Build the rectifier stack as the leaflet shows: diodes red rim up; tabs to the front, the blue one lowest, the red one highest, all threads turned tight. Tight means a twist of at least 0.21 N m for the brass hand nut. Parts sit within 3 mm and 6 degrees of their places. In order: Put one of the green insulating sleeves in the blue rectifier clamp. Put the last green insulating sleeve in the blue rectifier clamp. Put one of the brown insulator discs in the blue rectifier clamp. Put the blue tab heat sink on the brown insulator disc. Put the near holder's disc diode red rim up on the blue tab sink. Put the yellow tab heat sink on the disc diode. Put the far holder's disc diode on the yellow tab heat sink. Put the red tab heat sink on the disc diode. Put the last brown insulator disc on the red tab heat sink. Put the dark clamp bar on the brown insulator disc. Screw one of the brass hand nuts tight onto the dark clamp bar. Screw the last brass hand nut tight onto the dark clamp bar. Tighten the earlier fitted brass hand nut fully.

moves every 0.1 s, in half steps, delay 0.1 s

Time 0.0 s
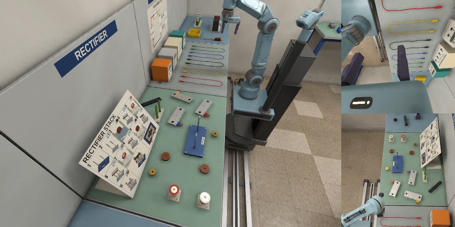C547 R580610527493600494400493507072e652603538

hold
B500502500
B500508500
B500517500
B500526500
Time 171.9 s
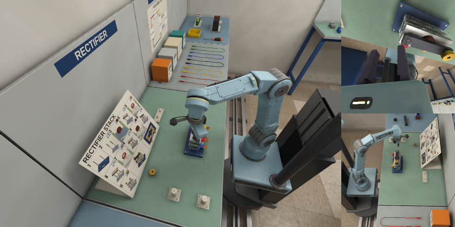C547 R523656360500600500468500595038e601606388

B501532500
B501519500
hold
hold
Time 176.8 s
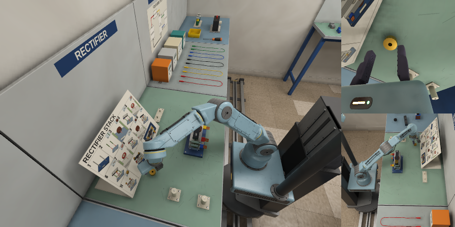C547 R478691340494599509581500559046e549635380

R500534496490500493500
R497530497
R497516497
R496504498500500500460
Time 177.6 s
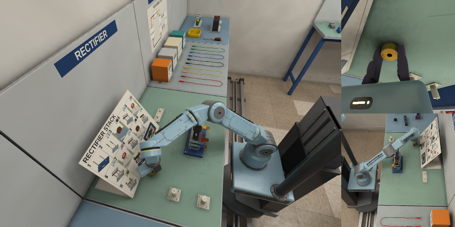C547 R477699339500600500581500559029e545640384

hold
hold
hold
R500490500
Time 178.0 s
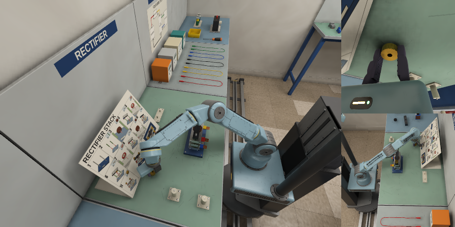C547 R477699339500600500581500559028e545640384

R502476501
R507458510502498501500
R512442521500496500500
R522432534500494500500
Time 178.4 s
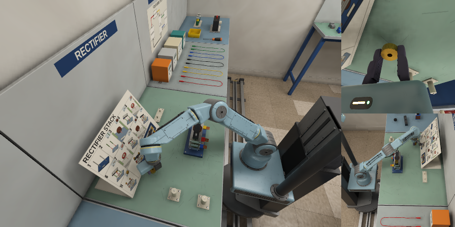C547 R478693340500600500580500560028e547638383

R532432541500492500500
R548432548500490500500e552452541
R560434551500490500500
R566442548500490500500
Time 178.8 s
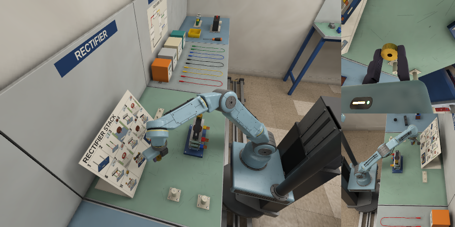C547 R487678350500600500576500565028e556629389

R569450542501490498500
R575454543501490498500
R579454543498490499500
R586454543498490499500
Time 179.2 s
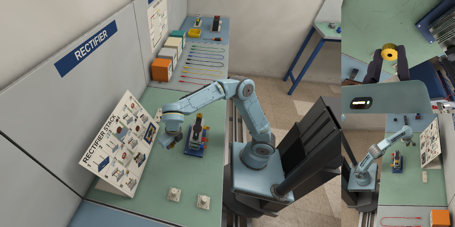C547 R503667359500600500571500571028e573617396

R589456545501490498500
R590460543501490498500
R583464540498490499500
R565472532500492500500
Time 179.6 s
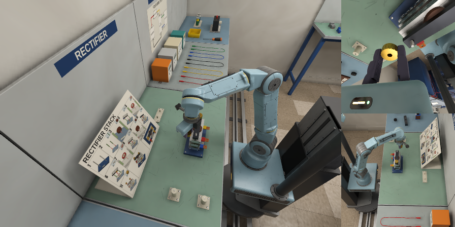C547 R522658369500600500565500576028e596607395

R544480520
R522490510501498498500
hold
hold
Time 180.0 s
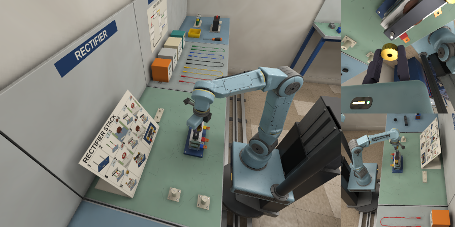C547 R530655372500600500563500578028e610603387

hold
R500508500
R497520501
R497528501
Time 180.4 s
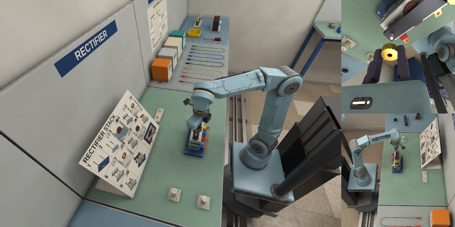C547 R530656372500600500563499578028e610603387

R497530501
R499524502
R499516502
R500510500
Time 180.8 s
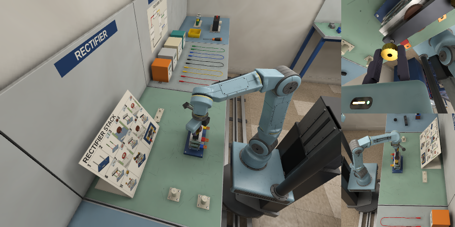C547 R529662373501600500563499578028e609603388

R500508500
hold
hold
R499502502
R497500503
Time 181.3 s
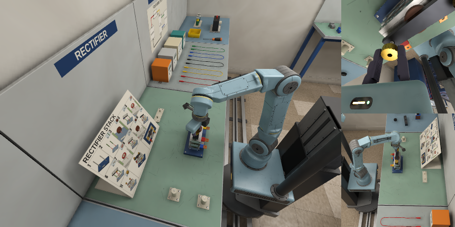C547 R529662373500600500563500578028e609603388

R497500501
R499500497
R502500495
R503500497
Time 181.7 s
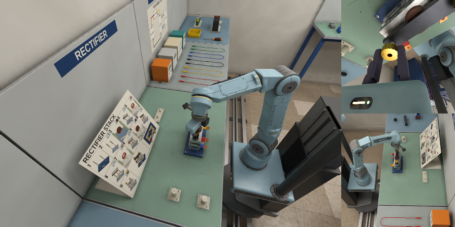C547 R529662372500600500563500578028e608604389

R504500500
R505500504
R502500505
R498500504
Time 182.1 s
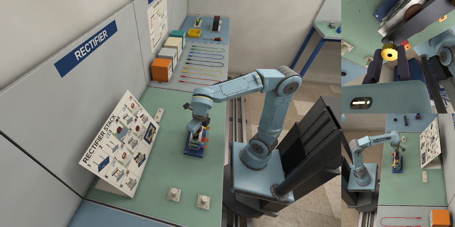C547 R530663373500600500563499578028e609603388

R497502501
R498504499
R498504499
R498502499
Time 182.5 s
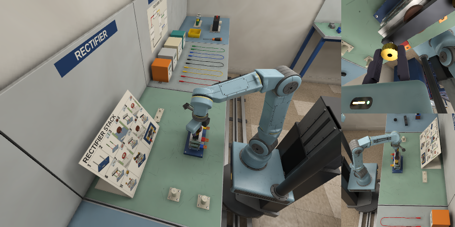C547 R529663373501600500563500578028e609603388

hold
hold
R500508500
R501516498499508502500
R502512495499542502500
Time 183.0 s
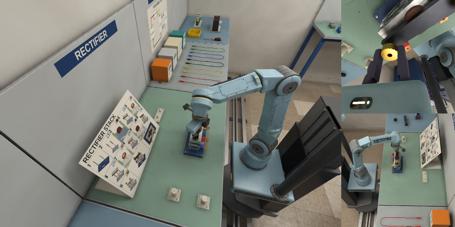C547 R529664373500600500563500577028e609603388

R506504492500580500500
R505500489500596500500
R501500487500598500500
R499500487500598500500
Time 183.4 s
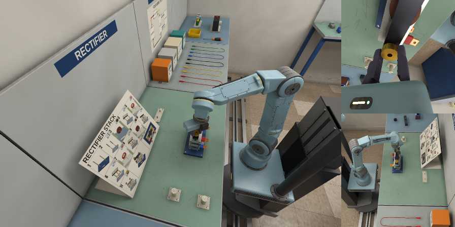C547 R531665371500600500595500530028e610603386

R497500488500594500500
R496500489500592500500
R494500489502592501500
R492500490502594501500
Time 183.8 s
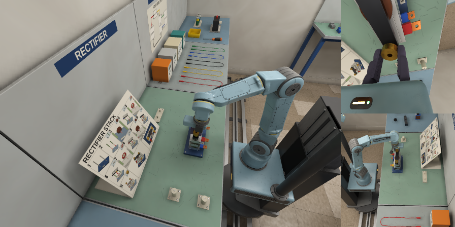C547 R531665368500600500592500461028e610603385

R491500491500594500500
R488500492500592500500
R487500494502592501500
R486500496502594501500e484502510
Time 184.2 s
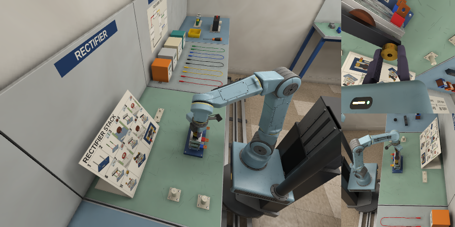C547 R529665367500600500544500410028e607603386

R486500498500594500500
R487500501500596500500
R486500502502600501500
R487500505500600500500
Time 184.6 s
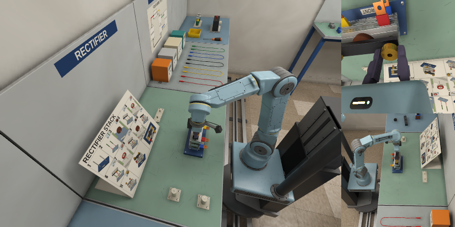C547 R526665366500600500473500404028e605604387

R488500508500600500500
R490500508500602500500
R491500509500602500500
R492500512500602500500
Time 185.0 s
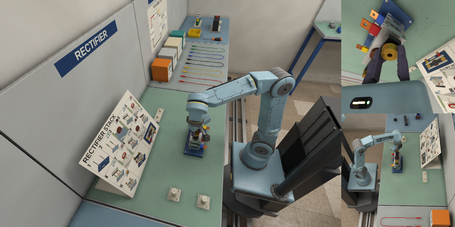C547 R524665368500600500414500449028e603604387

R497500512500604500500
R499500513500606500500
R501500512500606500500
R504500511500604500500
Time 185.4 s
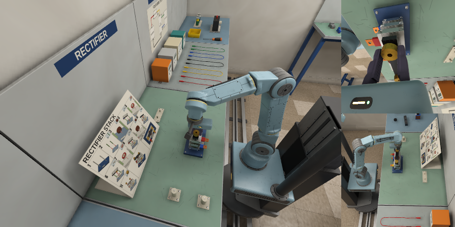C547 R524665371500600500403500525028e603604386

R507500510500604500500
R507500508500604500500
R510500507500602500500
R511500505500602500500
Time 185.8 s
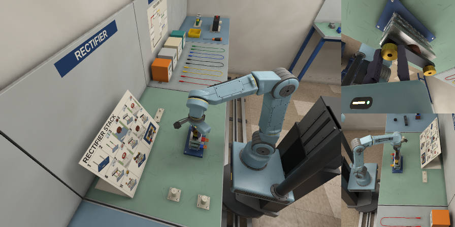C547 R526666373500600500449500586028e605604385

R510500502500602500500
R509500500500576500500
R503500499500534500500
hold
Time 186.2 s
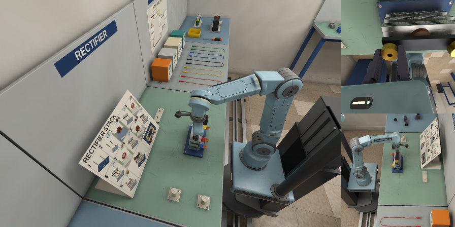C547 R528666373500600500508500600028e608603384

hold
R498502504500500500510
R499502508500492500509
R493500506501456498500
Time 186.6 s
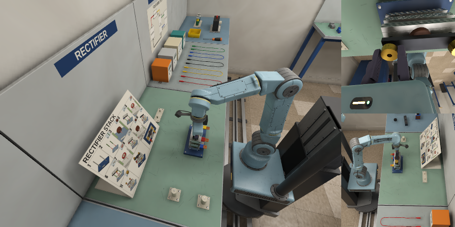C547 R528666374500600500509500600035e608603384

R487500501500418500500
R485500495500400500500
R485500493500398500500e483504514
R487500490500398500500
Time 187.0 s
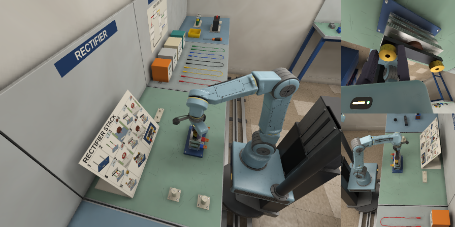C547 R525666374500600500450500587038e606604385

R489500491500396500500
R492498483500394500500
R494500484501394498500
R499502484501394498500
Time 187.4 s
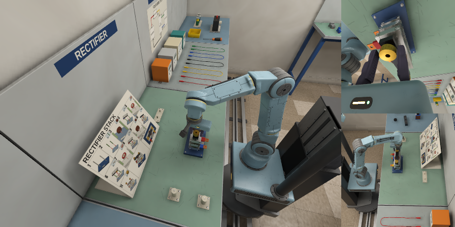C547 R523666371500600500403500526038e603604387

R501500483500396500500
R505500485500396500500
R507500485500394500500
R510500487500396500500
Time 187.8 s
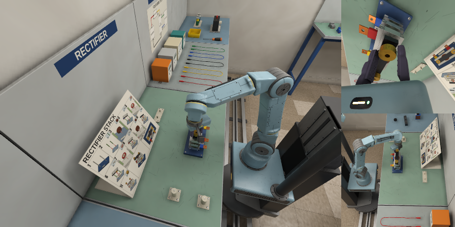C547 R523666367500600500414500449038e602605387

R513500491500398500500
R515500491500402500500e508498506
R513500495500402500500e508498506
R513500499500404500500
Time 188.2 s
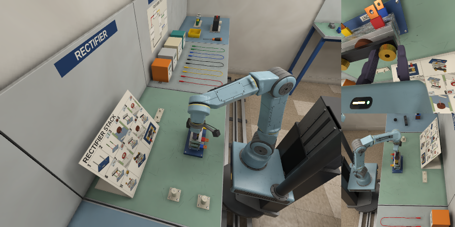C547 R526666365500600500473500404038e604604387

R516500499500406500500
R516500503500408500500
R515500507500406500500
R512500508500406500500
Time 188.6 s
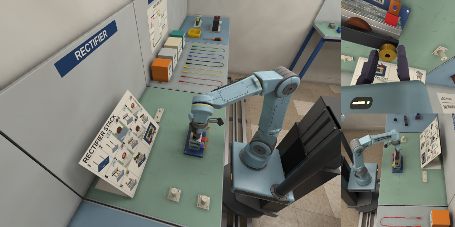C547 R529666366500600500542500409038e607603387

R511500509500408500500
R508498510500408500500
R507500514500408500500
R504500515500406500500
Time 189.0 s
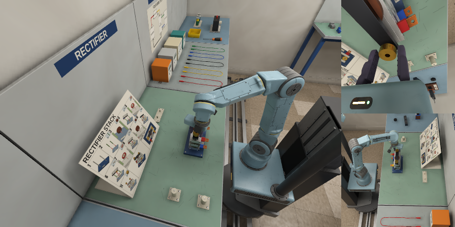C547 R531666368500600500591500458038e610603385

R502500514500408500500
R500500515500408500500
R498500514500406500500
R494500513500404500500
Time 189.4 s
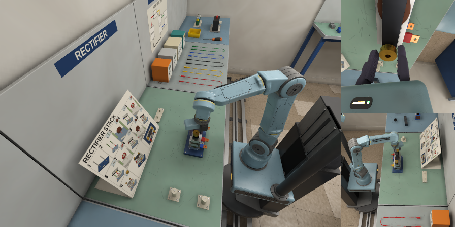C547 R532666371500600500596500527038e611603385

R490500513500404500500
R491500511500412500500e489504519
R492500503500448500500
R495500498500484500462
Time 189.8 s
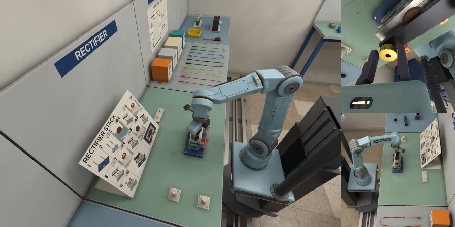C547 R530666373500600500560500580038e610603387

hold
hold
hold
hold
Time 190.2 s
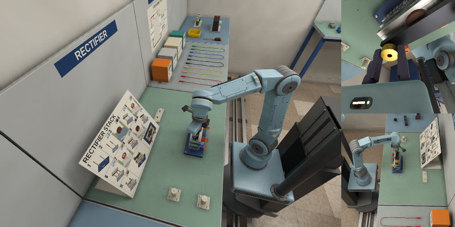C547 R529666373500600500557500582029e609603389

hold
R500500500500510500500
R504500495500544500500
R506500492500580500500
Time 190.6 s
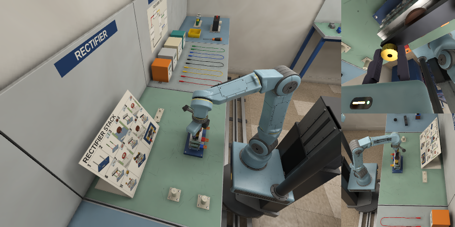C547 R530666373500600500563500577028e609603389

R505500489500596500500
R503500488500598500500
R501500487500598500500
R499500488500594500500
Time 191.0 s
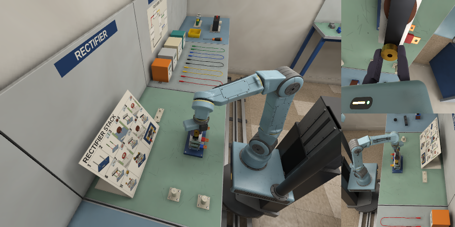C547 R531666370500600500598500518028e610603386

R497500488499594502500
R494500489500594500500
R493500490500594500500
R491500491502594501500
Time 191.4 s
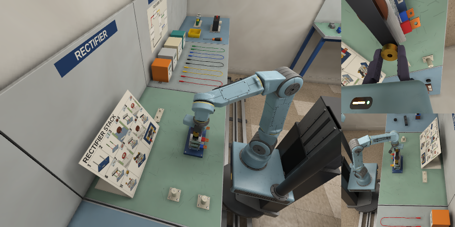C547 R530666368500600500586500449028e609603386

R490500493500594500500
R489500495500594500500
R488500497502596501500
R487500499502596501500
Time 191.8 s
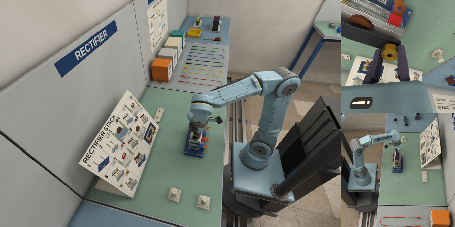C547 R529666366500600500532499405028e607604386

R487500501502596501500
R488500503502598501500
R487500505502598501500
R488500508502600501500
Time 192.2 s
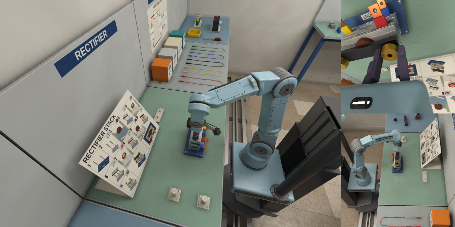C547 R526666366500600499460500408028e605604386

R490500508502602501500e490502507
R492500512500602500500
R494500513500602500500
R497500512500600500500
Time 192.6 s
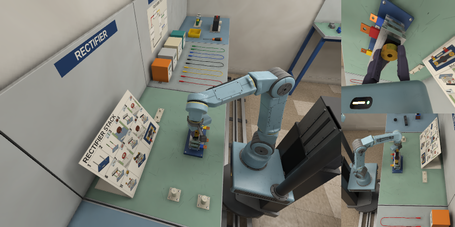C547 R524666368500600500408500461028e603604387

R499500513500602500500
R501500513501602498500
R503500512500604500500
R506500511500604500500
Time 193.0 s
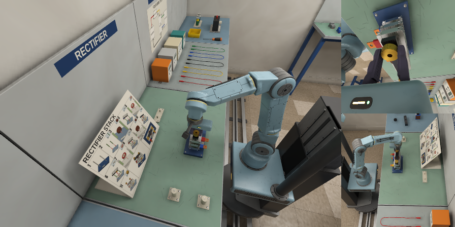C547 R524666371500600500407500536028e603604386

R508500510500602500500
R510500507500602500500
R511500505500600500500
R512500503500600500500
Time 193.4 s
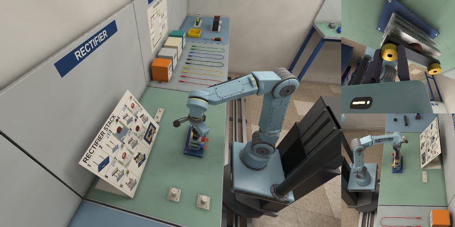C547 R526666373500600500459500591028e605604385

R511500500500588500500
R506500501500552500500
hold
hold
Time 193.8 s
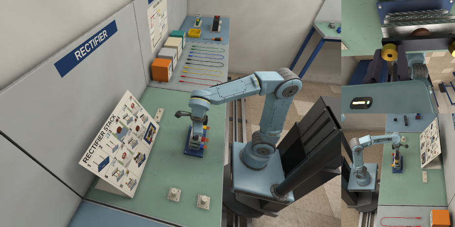C547 R528666373500600500509500600028e608603384

R500500504500500500510
R499500508500492500500
R493500506500456500500
R487500501500420500500
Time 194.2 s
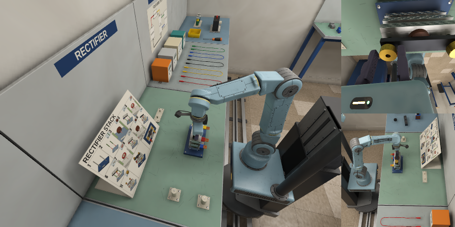C547 R527666374500600500503500600039e608603384

R485500495500402500500
R486500492500398500500
R487500490500398500500
R488500488501396498500e483504514
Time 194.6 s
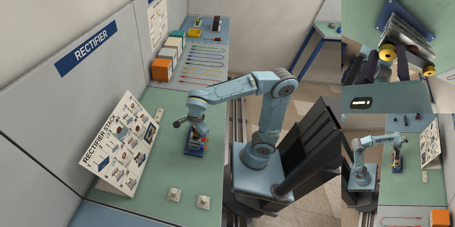C547 R524666373500600500435500576039e605604385

R491500485501394498500
R494500484500392500500
R499500484500394500500
R501500483500394500500
